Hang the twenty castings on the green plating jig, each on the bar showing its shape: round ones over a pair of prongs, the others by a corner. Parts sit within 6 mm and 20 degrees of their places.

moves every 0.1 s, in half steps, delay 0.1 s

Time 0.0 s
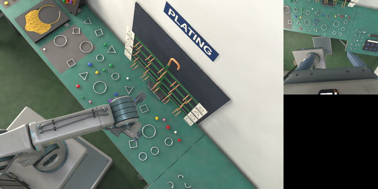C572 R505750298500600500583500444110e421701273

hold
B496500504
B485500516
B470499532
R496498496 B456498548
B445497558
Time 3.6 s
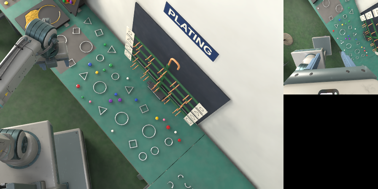C572 R446758357500600500598500521059e403700280

R524592552
R526596556
R527596558
R529596556
R530598558
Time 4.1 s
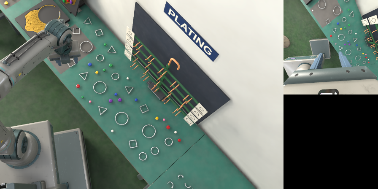C572 R453783371499600499598501521053e405701302

R527598558501500499500
R527596558
R527596558
R527596558
R527598558
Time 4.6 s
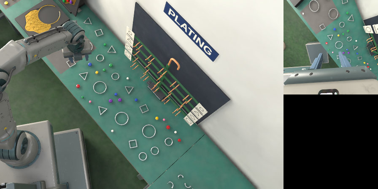C572 R460808386500600499598501521053e409709329

R529596559
R527598558
R527598558
R527596558
R527596561
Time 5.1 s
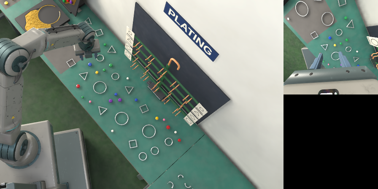C572 R468834401500600499598501521053e417724351

R527594561
R526592559501500499500
R525586555
R519568541e520566542
R513548527e512548528
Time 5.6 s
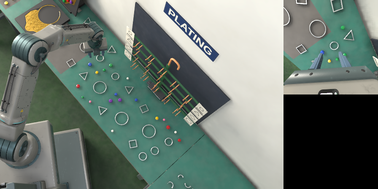C572 R475857415500600499598500521053e425744366

R506528514
R501514504
hold
hold
hold
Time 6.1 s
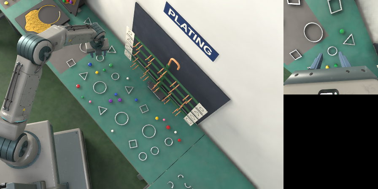C572 R475861417500600500598500521053e426748368

hold
R506514500
R510530498
R510540498
R506536497
R501526499
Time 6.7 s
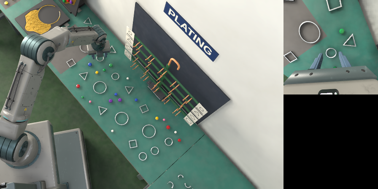C572 R477867417500600500598500521053e429752369

R500514500
R500506500
hold
hold
R500500500500500500475
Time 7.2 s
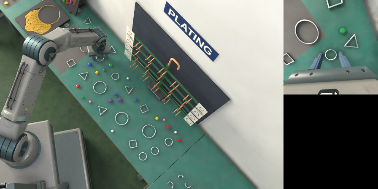C572 R477869417500600500598500521053e429754370

hold
hold
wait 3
R500486500
R500472500501500499500
R506462497510502493500
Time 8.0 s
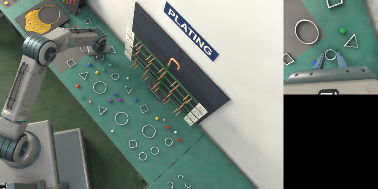C572 R477868417500600500598500521039e429752369

R511458494520506486500
R517454491525508480500
R520450489528510477500
R524446484529510476500
R528440480531512474500
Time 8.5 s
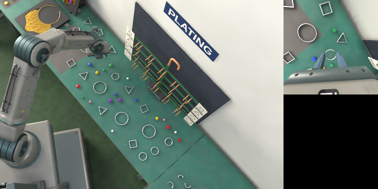C572 R481856415516597519597481513039e425736359

R531436477529510473500
R532432476528512474500
R534428474529512476500
R534426471531512477500
R534422469529512476500
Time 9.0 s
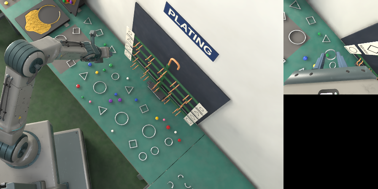C572 R489839408540582540591458494039e428721342

R534418469529512476500e528460421
R532418467532510476500e526464422
R536416463534508477500
R534418466534506480500
R532418467534508480500
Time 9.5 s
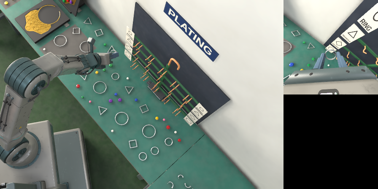C572 R498818399560558555578444472039e432712323

R534422469537506480500
R535424470537504480500
R534430471535504481500
R534434474535504481500
R528444477535504481500
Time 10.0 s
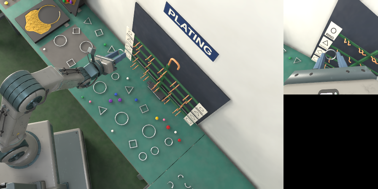C572 R506798391571527565567444451039e433710315

R527452481535504481500
R521466490530504484500
R518480498521502490500
R511492503511500494500
R507498504
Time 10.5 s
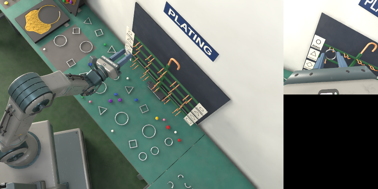C572 R512789388574501567558450436039e439713316

hold
R501500501
hold
hold
hold
R517502511500502500500e516508501
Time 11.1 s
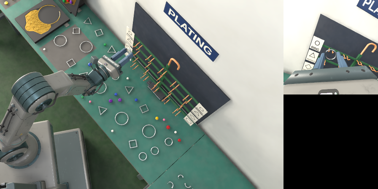C572 R513789388574500567558450436039e439713316

R534506522e526516508
R538508529e524520513
R529510525e520518514
R517512517
R511518508
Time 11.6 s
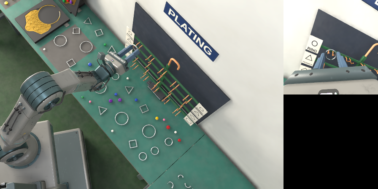C572 R520791394575500566557450435039e445717319

R506518506
R500512503
R500506500
hold
hold
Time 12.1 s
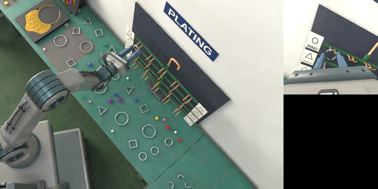C572 R521794395575500566557450435039e447719321

hold
hold
R500500500500500500514
hold
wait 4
R487500490
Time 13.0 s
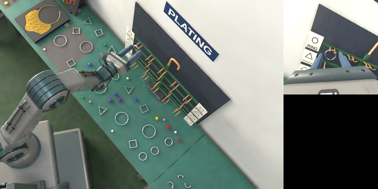C572 R521794395575500566557450435053e447719321

R476500479499500501500
R469504475494500511500
R470512476489502520500
R470522479485504530500
R472532483483504534500
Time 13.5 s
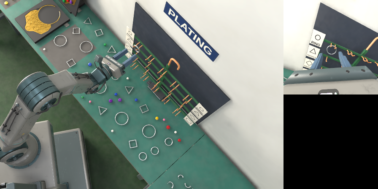C572 R514796389575514565563454438053e440713316

R474542489483504537500
R479552493483506537500
R483562497483508537500
R486572500483508537500
R490580504483510537500
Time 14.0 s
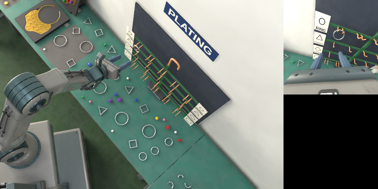C572 R509810388568547557573468439053e436711316

R492584506483510537500e524520529
R492584509483510534500e524524535
R492586506483510534500
R490586507483510537500
R489582509483510537500
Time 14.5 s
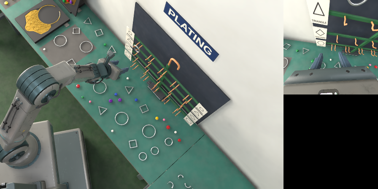C572 R506833390553574542575483436053e442718326

R487578507482510536500
R483574506482510536500
R480568503480510534500
R480562500480512534500
R479554502479512533500
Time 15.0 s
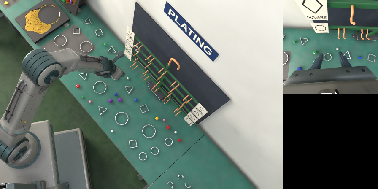C572 R502851391529592525572496431053e438729346

R482546502479512530500
R486536500480510526500
R492526500485508519500
R497516500490504510500
R499510499
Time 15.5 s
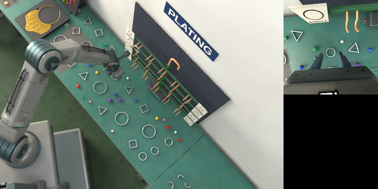C572 R499860391511599509567500426053e437740358

hold
R500502500
hold
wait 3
R499500499
hold
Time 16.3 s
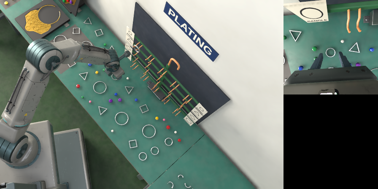C572 R499861391511599509567499426053e437740358

hold
hold
R500514500
R500530500
R500540500
R500538500
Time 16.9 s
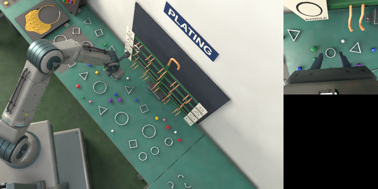C572 R499865391511599509567499426053e439743359

R499528499
R500514500
R500506500
R500502500
hold
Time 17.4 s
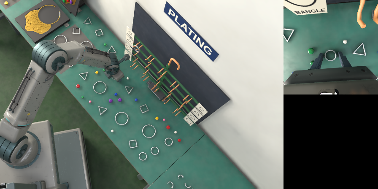C572 R499870391511599509567500426053e440746360

R500498500501500501475
hold
R500500500500500500500
hold
R500500500
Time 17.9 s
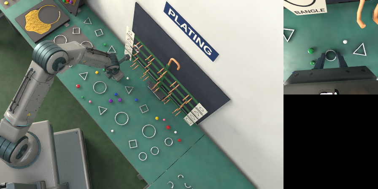C572 R499870391510599509567500426039e441746360

hold
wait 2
R500486500
R500472500501500499500
R501462496506500491500
R504460490513500484500
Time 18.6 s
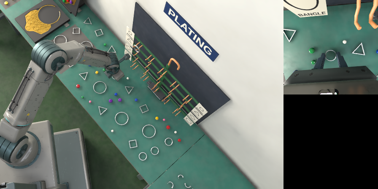C572 R499866391511599510567500426039e439742358

R508456489518502476500
R514450489520502472500
R515444490521502470500
R520440489522502469500
R524434487521504467500
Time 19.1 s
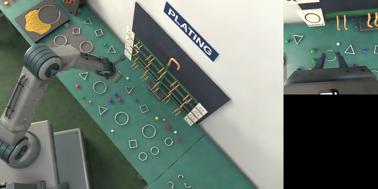C572 R502854389534591525565497424039e441728343

R525430488521504467500
R524428487522502469500
R527426484525500469500
R528424483528498469500e525476421
R525424483529498470500e521482428
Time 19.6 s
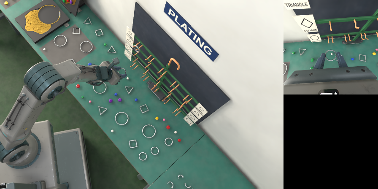C572 R509835385558570541562493422039e446719322

R525422480529498470500
R527422479528496471500
R525424477529496473500
R527424476531496471500
R525424477529496470500
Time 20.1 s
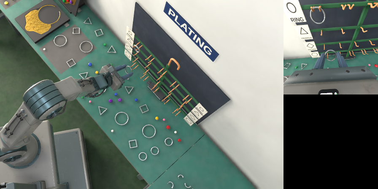C572 R515815379572540557563497422039e447715309

R527426479528496471500
R528428480528496471500e518506473
R528432483528496471500e525512477
R528440488528496471500e530516484
R525448494525498474500e531520494
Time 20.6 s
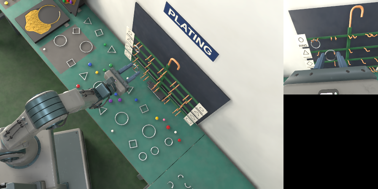C572 R522796373576505565565500424039e452717303

R525462500520498480500
R521476504514498486500
R516490507
R507498507501500496500
hold
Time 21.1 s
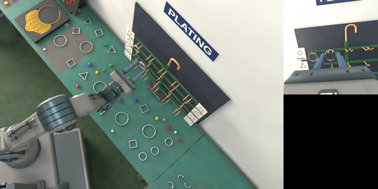C572 R527789374574487566567500425039e457720303

hold
R500500500
hold
R501500501
R510500510
R519500518
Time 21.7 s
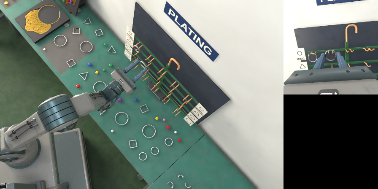C572 R528789375574486566567499425039e457721304

R526504522501502501500
R526506522
R519514518500500500500
R511518511
R504516504
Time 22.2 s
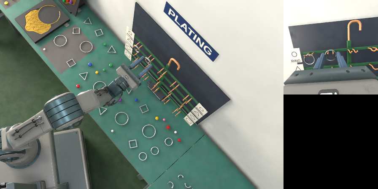C572 R534792380574486566566500425039e461725306

R500512500
R500506500
hold
hold
hold
R499500499500500500514
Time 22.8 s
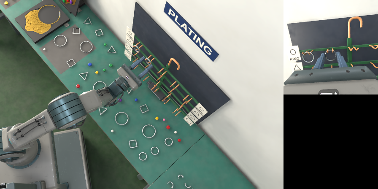C572 R534793380574486566566500425039e463726307

hold
hold
R500500500
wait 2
R489502489
R477506478499500501500
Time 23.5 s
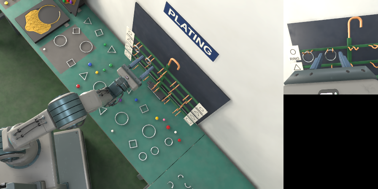C572 R533794379574486566566500425053e462726307

R476514468494502509500
R483522463489504514500
R490534456483506520500
R495542451479506524500e473476476
R501548448478508528500e474476475
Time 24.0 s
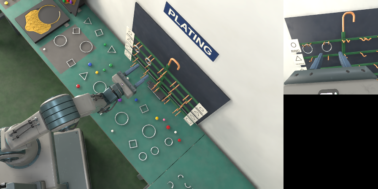C572 R529801369577504563563500423053e457720303

R504554445476508530500
R508556443475508531500
R511560438475510531500
R514562435475510531500
R512564433475508531500
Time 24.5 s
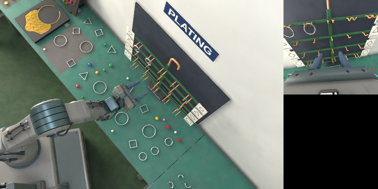C572 R531816353576538553557500418053e452716298

R515564431475506531500
R513564426475506531500
R513564424473506533500
R512562419475506534500
R511562418476506533500
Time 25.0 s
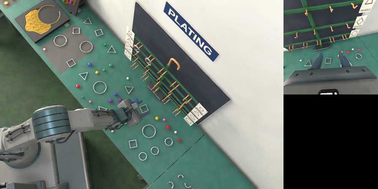C572 R534832334563568537553497415053e455718293

R509562414476504533500
R506560414476502533500
R505556409478502534500
R503552411478502534500
R503548411479502536500
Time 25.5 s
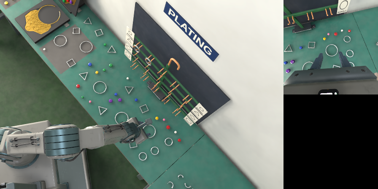C572 R536847311540590519551495414053e463725280

R502546415479500536500e534542460
R499542418481500537500
R497538432482500536500
R497532441485500533500
R497528458489498526500
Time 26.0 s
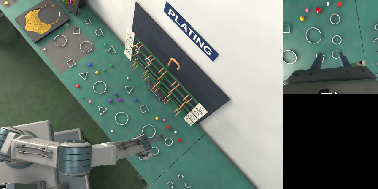C572 R535858291509600504552498415053e472736272

R498524473492498520500
R497516489494500511500
R499510499
hold
hold
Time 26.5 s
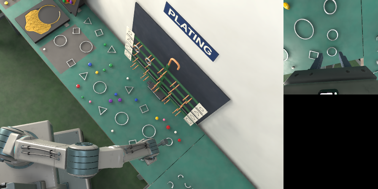C572 R535861288500600500553500415053e475741272

hold
R499514496
R499528493
R499538493
R500536497
R499526499
